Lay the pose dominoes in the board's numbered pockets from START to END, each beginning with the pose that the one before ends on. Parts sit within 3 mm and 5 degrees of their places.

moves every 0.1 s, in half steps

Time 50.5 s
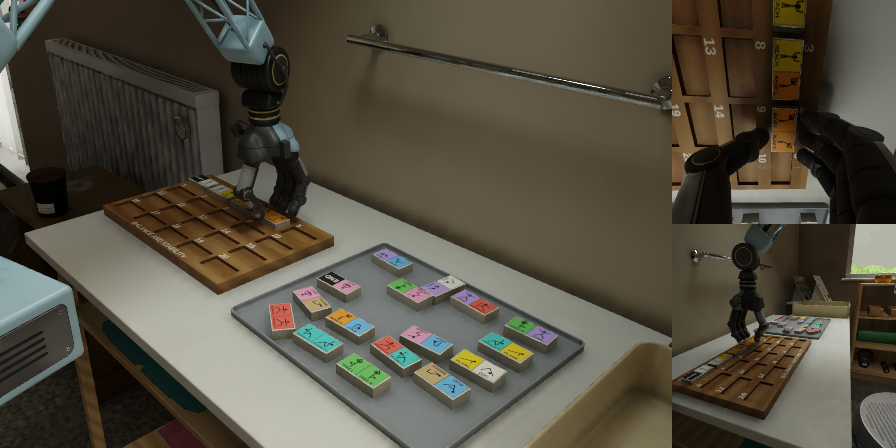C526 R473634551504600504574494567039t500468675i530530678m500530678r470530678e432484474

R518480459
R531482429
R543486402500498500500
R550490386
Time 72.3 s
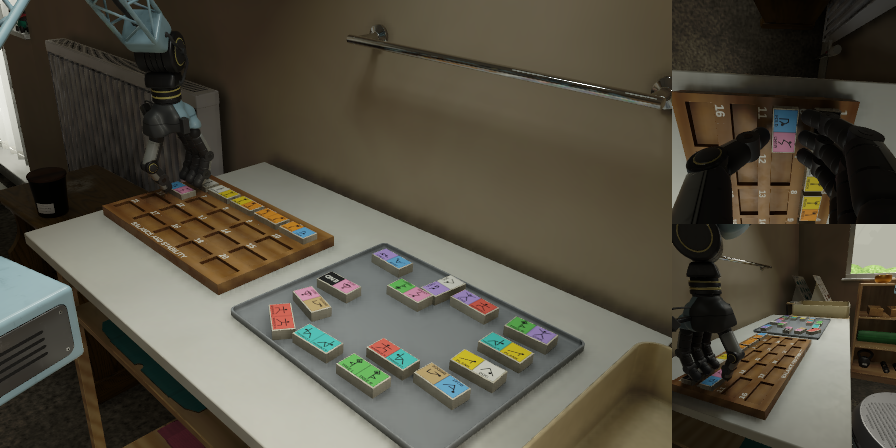C526 R418634586503600504572495569038t500469676i530531678m500530678r470530679e401501489

R519476485500514500500m500501500
R544480464500534500500t500499500
R567482443498552500500t500499500
R586486426498566500500e507460478
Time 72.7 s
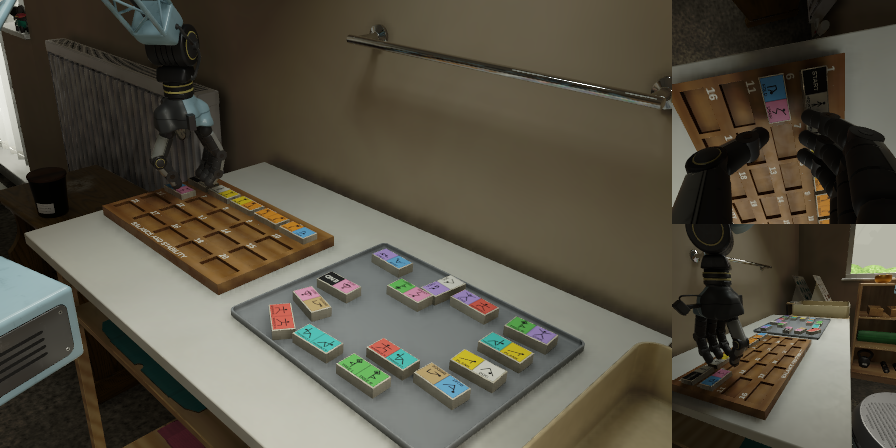C526 R429630577504600503589495545039t500468676i530531678m500530678r470531679e402494485

R596492419500576500500e509462478
R600496415500578500500e513466481
R602498413498578500500
R602500413498580500500
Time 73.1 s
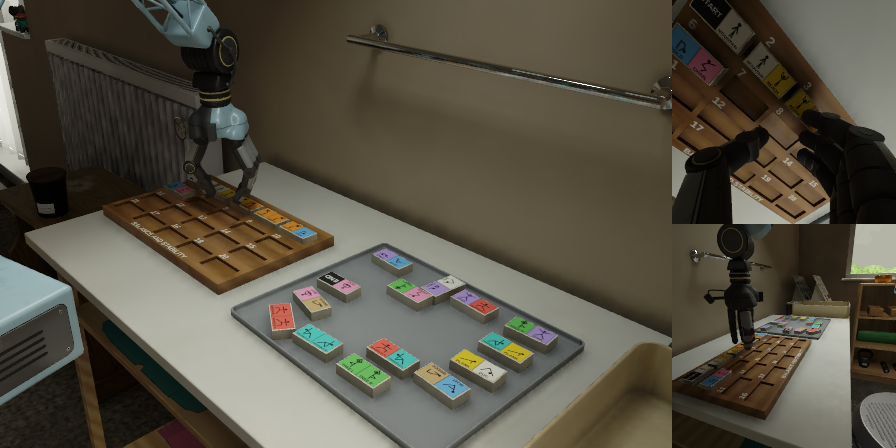C526 R451629559504600500599496488040t500468676i530531678m500530678r470531679e405486481

R600502415498580500500
R602500415498578500500
R602498415498578500500
R600498415500578500500
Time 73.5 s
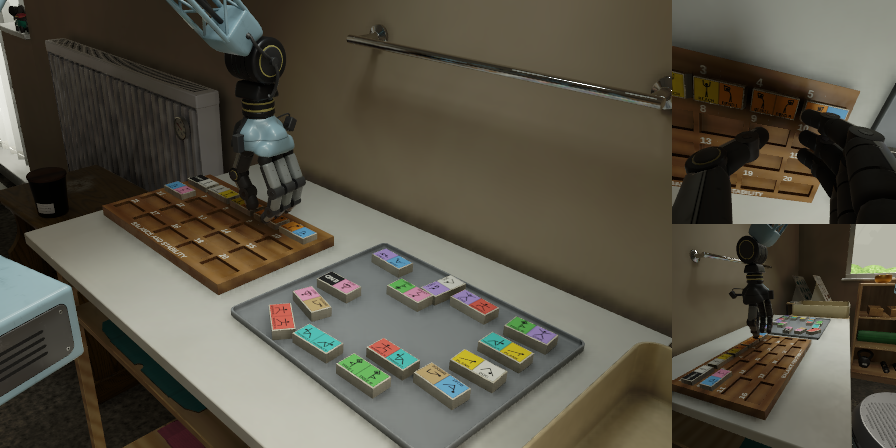C526 R473629540503600498575497434040t500468676i530531678m500530678r470531679e411483478

R600500413500578500500
R602502413498578500500
R602500415498580500500
R602500415498580500500
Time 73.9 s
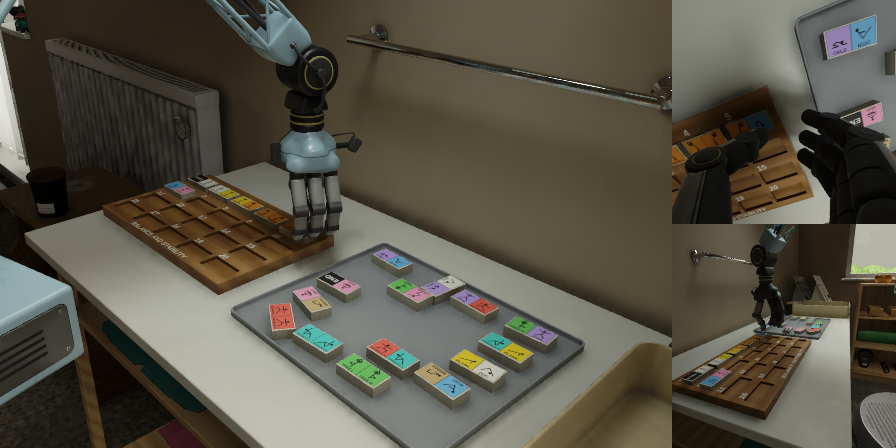C526 R495629521501600497525497403040t500468676i530531678m500530678r470531679e420483477

R602500413498578498500
R602504413500578498500
R600508415500578498500e550528504
R602514413500578500500e554536507
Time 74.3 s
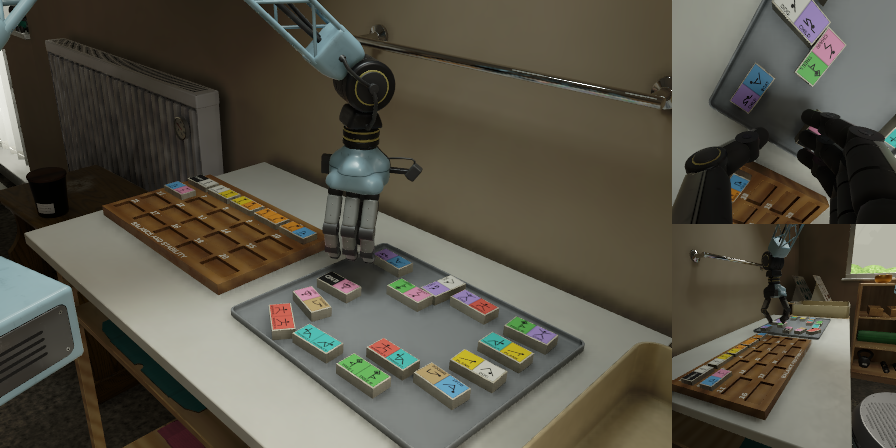C526 R514630505500600497473497404040t500468676i530531678m500530678r470531679e430487477

R598520419500576500500e560540505
R586520428498566500500e558536503
R569516441498552498500e548530500
R546514462500536498500e532522500
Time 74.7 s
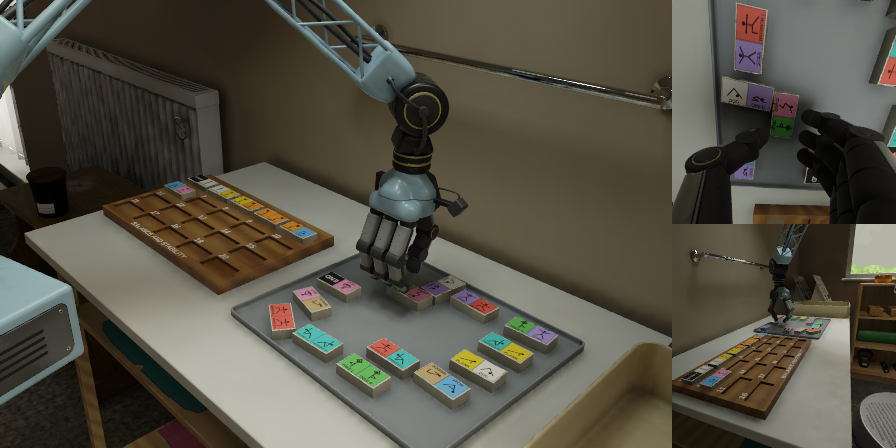C526 R533634488498600498428497430040t500468676i530531678m500530678r470531679e443494477

R525512477500520498500
R513506489500508500500
R504502496500502500500
hold
